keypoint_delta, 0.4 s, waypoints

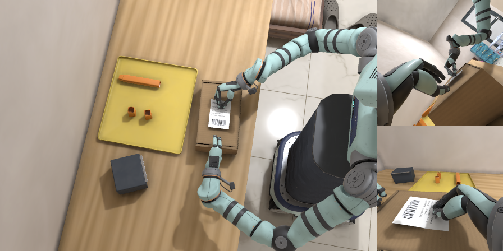R 85 1696 608, -26 70 -66, -93 0 36, 0, tips 12 32 104, 18 40 105, 4 38 103. L 69 1681 461, 5 65 76, -5 76 -65, 16, tips 13 -25 105, 18 -53 106, 3 -53 105. Base. Camera 2567, -2 95 30, 100 2 0

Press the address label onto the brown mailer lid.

R499503500502501501502501501t501504499i500501500m500502502 L495510485504506493505515490t500499500i500501500m500500500 B500500500
